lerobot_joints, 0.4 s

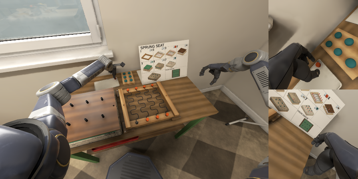R joints 48 80 -68 54 83 -68 -26, 654 -354 171, 0 0 -100, 90 43 0, 72, tips 15 3 125, 23 90 126, 6 91 126, -10 40 66, -21 39 60. L joints 38 71 -81 58 47 -56 39, 684 294 55, 0 -1 -100, -98 -22 1, 14, tips 15 -26 124, 15 -67 125, 7 -44 74, -9 -40 66, -21 -39 60. Torso joints 513. Base. Head 11 50. Camera 110 15 610, 63 13 -77, 19 -98 0
{"right_j1.pos": 48.0, "right_j2.pos": 79.9, "right_j3.pos": -67.5, "right_j4.pos": 53.6, "right_j5.pos": 83.5, "right_j6.pos": -67.6, "right_j7.pos": -25.9, "right_grip.pos": 75, "right_thumb_x.pos": 15.0, "right_thumb_y.pos": 3.1, "right_thumb_z.pos": 124.6, "right_index_x.pos": 23.5, "right_index_y.pos": 89.8, "right_index_z.pos": 125.7, "right_middle_x.pos": 6.0, "right_middle_y.pos": 90.7, "right_middle_z.pos": 125.7, "right_ring_x.pos": -10.2, "right_ring_y.pos": 40.2, "right_ring_z.pos": 65.9, "right_little_x.pos": -21.3, "right_little_y.pos": 39.1, "right_little_z.pos": 59.5, "left_j1.pos": 38.2, "left_j2.pos": 70.7, "left_j3.pos": -80.9, "left_j4.pos": 58.0, "left_j5.pos": 47.2, "left_j6.pos": -56.4, "left_j7.pos": 38.7, "left_grip.pos": 15, "left_thumb_x.pos": 15.0, "left_thumb_y.pos": -26.2, "left_thumb_z.pos": 124.5, "left_index_x.pos": 15.0, "left_index_y.pos": -67.4, "left_index_z.pos": 125.2, "left_middle_x.pos": 6.5, "left_middle_y.pos": -43.6, "left_middle_z.pos": 73.7, "left_ring_x.pos": -9.5, "left_ring_y.pos": -40.1, "left_ring_z.pos": 65.5, "left_little_x.pos": -21.1, "left_little_y.pos": -39.0, "left_little_z.pos": 59.5, "t1.pos": 513.5, "forward.pos": 0.0, "left.pos": 0.0, "turn_left.pos": 0.0, "pan.pos": 11.2, "tilt.pos": 49.8}

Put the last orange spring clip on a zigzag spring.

{"right_j1.pos": 48.0, "right_j2.pos": 79.9, "right_j3.pos": -67.5, "right_j4.pos": 53.6, "right_j5.pos": 83.5, "right_j6.pos": -67.7, "right_j7.pos": -25.9, "right_grip.pos": 76, "right_thumb_x.pos": 15.1, "right_thumb_y.pos": 2.8, "right_thumb_z.pos": 124.6, "right_index_x.pos": 23.4, "right_index_y.pos": 89.4, "right_index_z.pos": 125.7, "right_middle_x.pos": 6.0, "right_middle_y.pos": 90.9, "right_middle_z.pos": 125.8, "right_ring_x.pos": -10.3, "right_ring_y.pos": 40.4, "right_ring_z.pos": 65.3, "right_little_x.pos": -20.9, "right_little_y.pos": 39.1, "right_little_z.pos": 59.5, "left_j1.pos": 36.7, "left_j2.pos": 70.4, "left_j3.pos": -80.3, "left_j4.pos": 53.7, "left_j5.pos": 46.9, "left_j6.pos": -54.3, "left_j7.pos": 38.1, "left_grip.pos": 15, "left_thumb_x.pos": 15.1, "left_thumb_y.pos": -26.0, "left_thumb_z.pos": 124.5, "left_index_x.pos": 14.9, "left_index_y.pos": -67.9, "left_index_z.pos": 125.1, "left_middle_x.pos": 6.4, "left_middle_y.pos": -43.7, "left_middle_z.pos": 73.6, "left_ring_x.pos": -9.5, "left_ring_y.pos": -40.0, "left_ring_z.pos": 65.6, "left_little_x.pos": -20.6, "left_little_y.pos": -38.6, "left_little_z.pos": 59.3, "t1.pos": 513.5, "forward.pos": 0.0, "left.pos": 0.0, "turn_left.pos": 0.0, "pan.pos": 11.2, "tilt.pos": 49.9}
